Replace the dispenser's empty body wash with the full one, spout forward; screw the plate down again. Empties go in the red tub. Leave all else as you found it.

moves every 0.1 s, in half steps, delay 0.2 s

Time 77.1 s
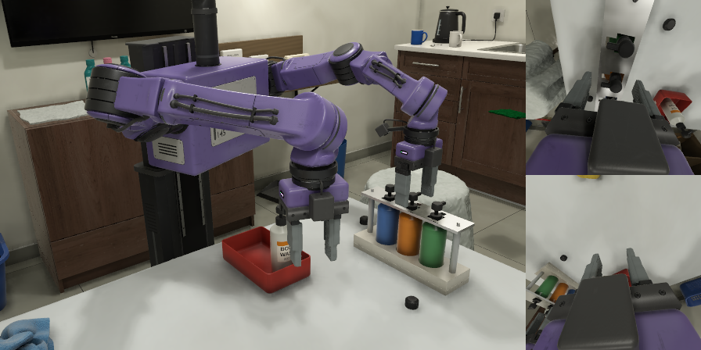C521 R518600415500600500403500477047e441539446 L581607489500600500419500442076e557547569

hold
hold
hold
hold
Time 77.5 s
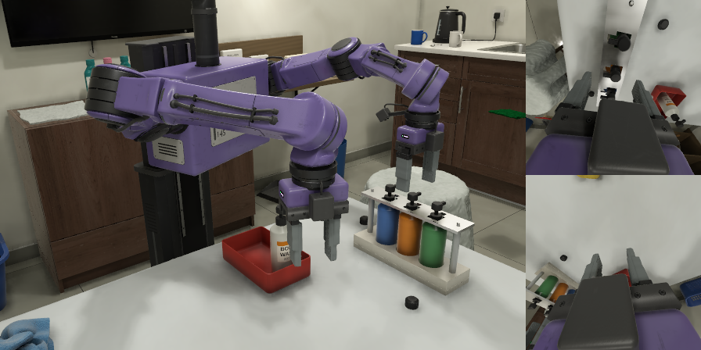C521 R518600415500600500403500477047e441539446 L581601489500600500419500442076e556544569

B500500504
B500500516
B500500534
R505498504 L503500503 B500500550
L504500506 B500500562
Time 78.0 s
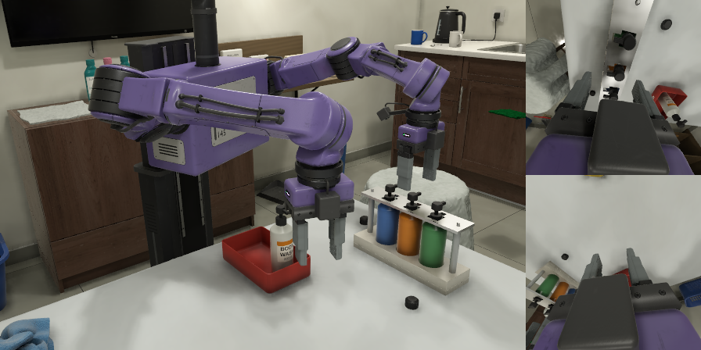C521 R522600416501600500403501474047e442539446 L583600492500600500420500440076e556544571

R505498504 B500500568
L501498504 B500500569
B500500564
B500500555
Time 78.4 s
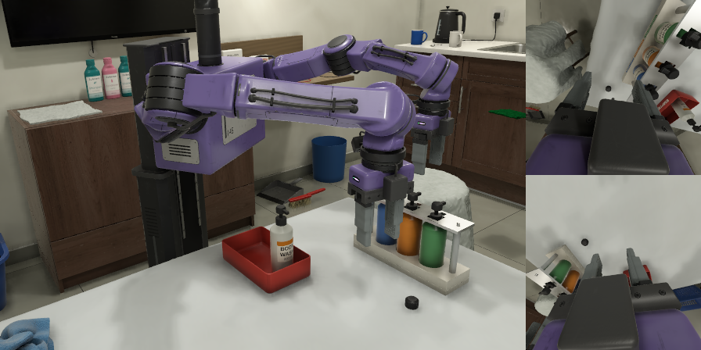C521 R551600432500600500410500457047e465539446 L596601518500600500433500426076e555544588

L498500499 B500500542
L499500497 B500500525
R497500497500500500500 L498500495
R496500494
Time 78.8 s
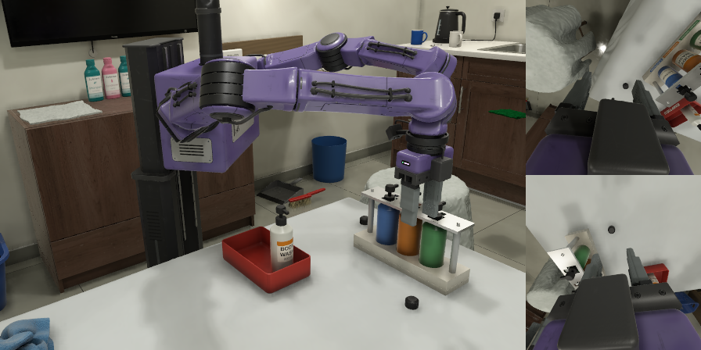C521 R571600448500600500417500444047e486539449 L603600540500600500444500417076e552543605

L498500495
R498500499
hold
hold
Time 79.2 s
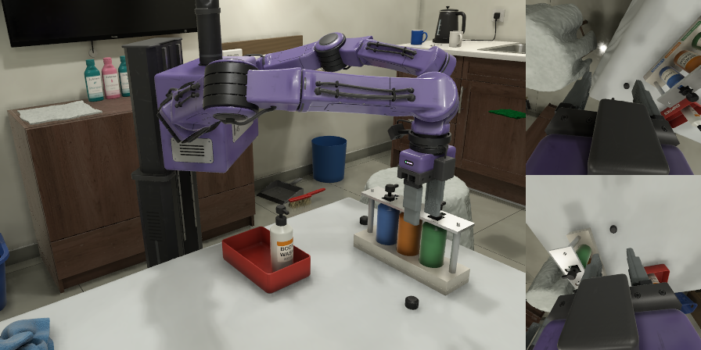C521 R571600448500600500418500443047e487539450 L603600540500600500445500417076e551544606

hold
R500520500 L487508500500492500470
R500544500 L470516500500482500500
R497590501 L440534502500464500500
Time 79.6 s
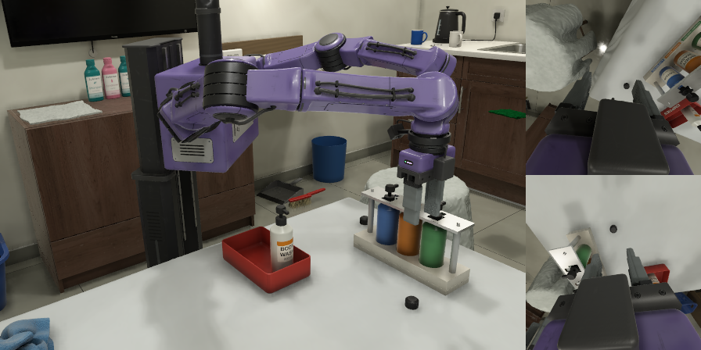C521 R571600448500600500418500443047e487539450 L603601540500600500445500417076e551544606

R497628501 L412550503500446500500
R497656501 L386566504500430500500e495454543
R497660501 L372576503499420502500e491456531
R497634501 L372588503499414502500e487464512
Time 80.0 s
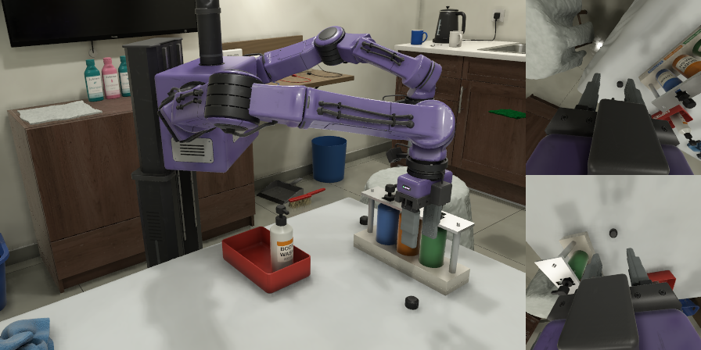C521 R571615448500600500418500443047e488543448 L593606540501600500464500407046e551540611

R497598501 L380600504499412502500e484470492
R497556501 L403610504501412503500e487488472
L430614505501418503500e491504461
R500508500 L461598503499436502500e496516463
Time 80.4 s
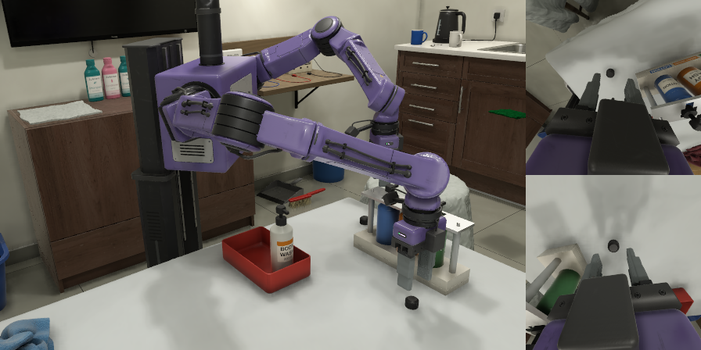C521 R571636448500600500418500443047e492552448 L573621540501600500511500401046e549533614

L482574502500456500500e499518474
L494542500500476500500
hold
hold
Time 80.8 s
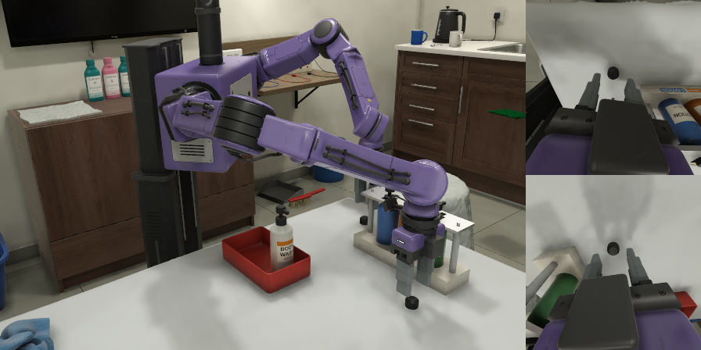C521 R571638448500600500418500443047e492553448 L566637540500600500545500411046e548534608

L500500500
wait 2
R500510500 L500510500498500499500
R500522500 L498522499
R500538500 L496536499
R500546500 L499544497
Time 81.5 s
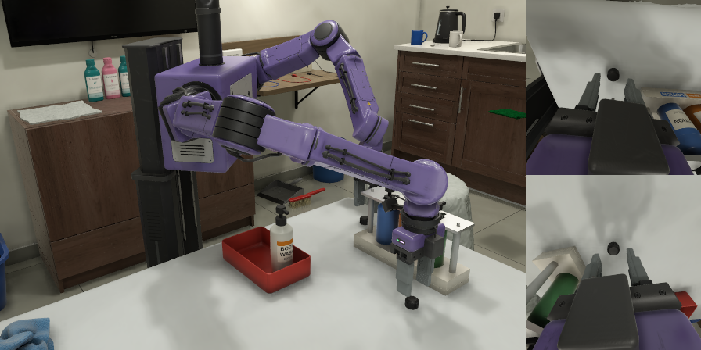C521 R571638448500600500418500443047e492554448 L566638540500600500547500412046e548536607

R500546500 L499544497
R500540500 L500538500
R500526500 L500524500
hold
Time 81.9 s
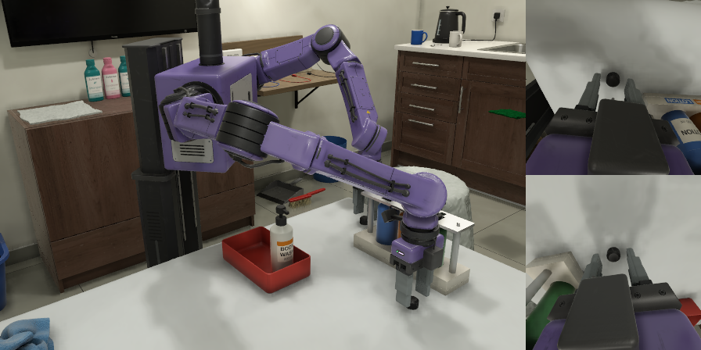C521 R571646448500600500418500443047e494557449 L565646540500600500547500412046e549540604

hold
R499500502500500500460 L500500500500500500460
R499498502500500500460 L500500500500500500460
R500500500500500500465 L500500500500500500460
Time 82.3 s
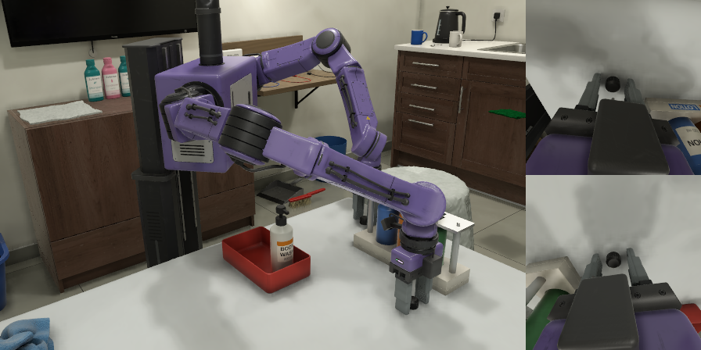C521 R571648448500600500418500443047e494558449 L565648540500600500547500412046e549541603

R500498500
hold
hold
R500500500
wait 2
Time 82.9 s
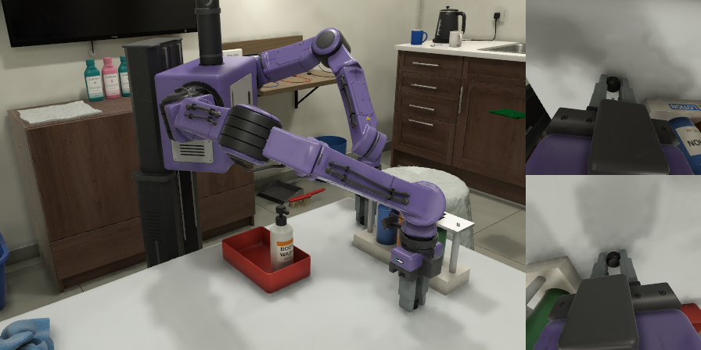C521 R571648448500600500417500443025e494558449 L565648540500600500547500412024e549541603

R500480500 L499482502500496500500
R500454500 L500458500500492500500e495474513
R500410500 L500414500500486500500e489450526
R499372502 L500376500500480500500e480430533
R499340502 L499346502500476500500e469416538
R501328504 L498332499500472500500e462414535
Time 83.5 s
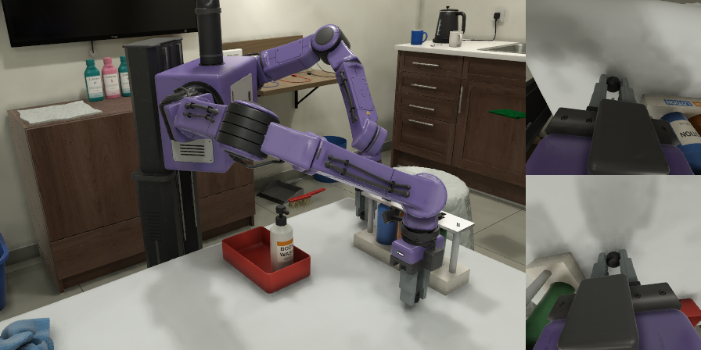C521 R571642448500600500417500443025e493555448 L566642540500600500551500414024e548537605

R513340511 L497342486502472501500e459428519
R534366525 L496362464501472503500
R570412546 L493406425501472503500
R601454568499500502500 L491450388501474503500
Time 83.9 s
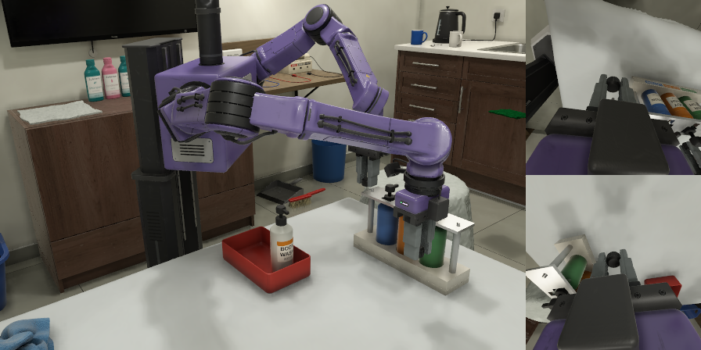C521 R571616449501600500418501443025e489545448 L565617539501600499563499422024e543523611

R619490578 L488488368500474500500e473546386
R615512577 L487510370500476500500e475562387
R584528557 L489524405498480499500e483558417
R549534536 L492532444498486499500
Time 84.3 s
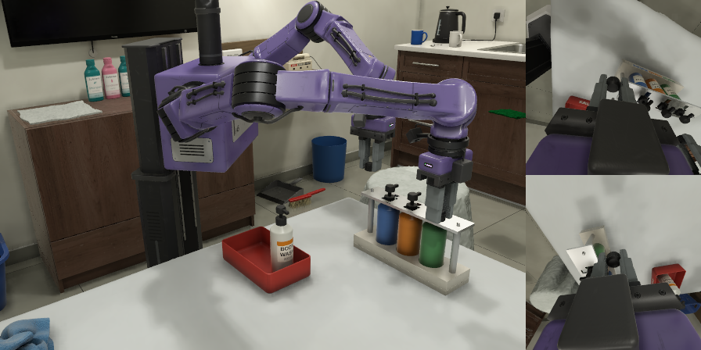C521 R585605458499600500417499444025e502541459 L564605525499600501574501433024e537523599

R520528516 L496528475
hold
hold
hold
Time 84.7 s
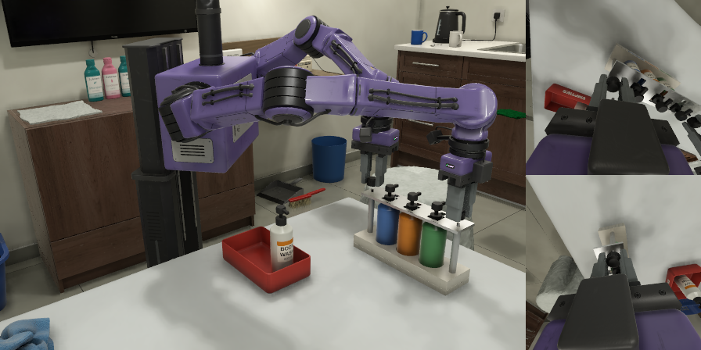C521 R596610465499600500417499444025e512546468 L563609512500600500580500440024e535532588

R500500500
hold
R500502500 L500502500
R501504498 L502504501
R501506498 L502508501
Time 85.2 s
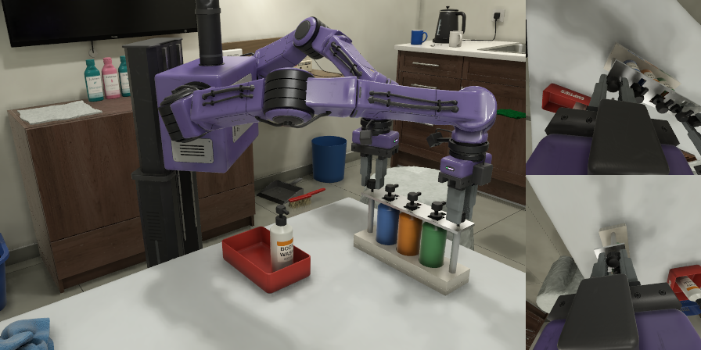C521 R596610465500600500417500444025e512546468 L563610512500600500580500440024e535532588

R501508496 L500510500
R501510498 L500510500
R501512498 L499510502
R500510500500506500500 L499508502500506500500
